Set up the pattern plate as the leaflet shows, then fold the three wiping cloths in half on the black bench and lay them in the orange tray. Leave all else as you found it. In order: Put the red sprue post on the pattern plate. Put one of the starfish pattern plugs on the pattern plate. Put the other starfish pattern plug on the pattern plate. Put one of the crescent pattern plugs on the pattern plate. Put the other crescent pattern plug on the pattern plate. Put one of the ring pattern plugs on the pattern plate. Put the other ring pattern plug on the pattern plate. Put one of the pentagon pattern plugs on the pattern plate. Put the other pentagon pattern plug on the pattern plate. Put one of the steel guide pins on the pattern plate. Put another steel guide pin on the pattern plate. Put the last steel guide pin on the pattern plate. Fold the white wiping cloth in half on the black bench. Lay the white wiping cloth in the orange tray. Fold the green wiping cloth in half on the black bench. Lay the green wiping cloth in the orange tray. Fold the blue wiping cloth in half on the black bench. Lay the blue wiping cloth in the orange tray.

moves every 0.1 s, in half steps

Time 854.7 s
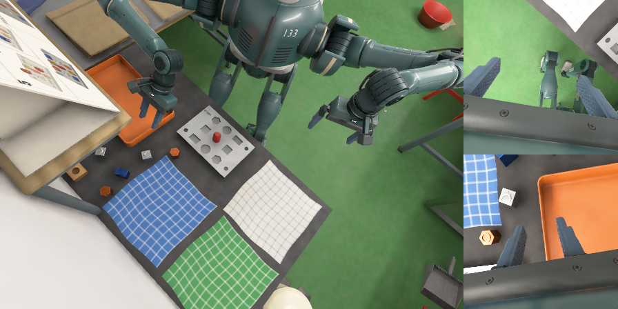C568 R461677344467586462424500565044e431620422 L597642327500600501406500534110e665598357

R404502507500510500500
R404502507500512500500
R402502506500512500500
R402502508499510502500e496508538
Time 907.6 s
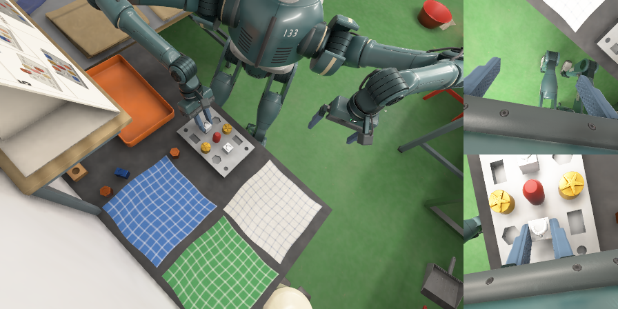C568 R512686349537587466432500427027e434621413 L597642327500600501406500534110e665598357

R500506500
R500508500
R500508500
R500508500
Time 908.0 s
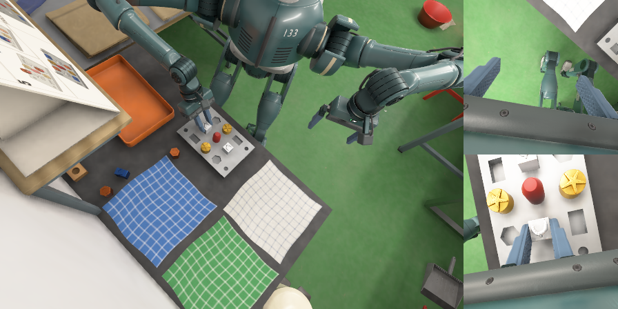C568 R512687349537586466432500427027e434622413 L597642327500600501406500534110e665598357

R500508500
R498508499
R498508499
hold
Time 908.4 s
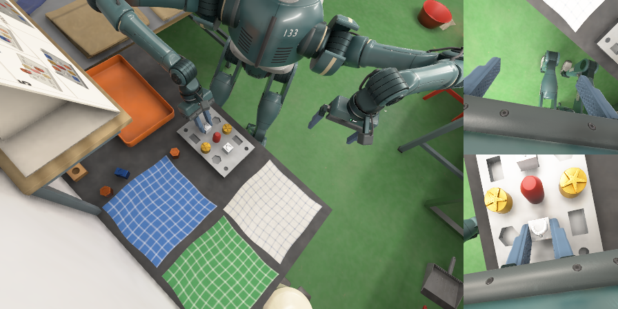C568 R512688349537586466432500427027e434622412 L597642327500600501406500534110e665598357

hold
R500504500502500501510
R500504500502500501509
R500504500
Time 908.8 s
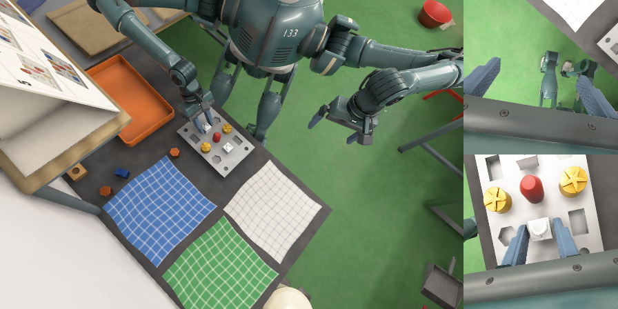C568 R512689349537587466432500426036e434622412 L597642327500600501406500534110e665598357

hold
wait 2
R500494500
R500486500
R500474500
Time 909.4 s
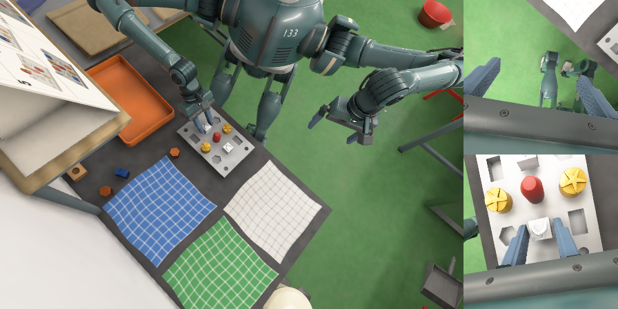C568 R512688349537587466432500427036e434622412 L597642327500600501406500534110e665598357

R502464501500502500486
R504464497498504499500e502478505
R505470494500506500500
R509474491500510500500
